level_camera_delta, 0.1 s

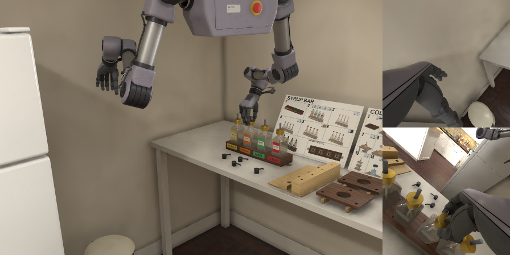R 282 533 1836, 0 100 0, -69 0 -72, 32, tips 15 23 125, 23 70 125, 5 69 126, -11 40 66, -27 38 59. L -350 307 1619, 0 100 0, 43 0 -90, 96, tips 15 12 123, 26 -105 124, 5 -106 125, -16 -106 122, -40 -102 103. Base. Camera 703, -1 29 96, 100 4 0

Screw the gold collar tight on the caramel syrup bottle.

R501500500500537500482t504535487i499482495m500484493r500500497l500500497 L500500500t500500500 B500500500
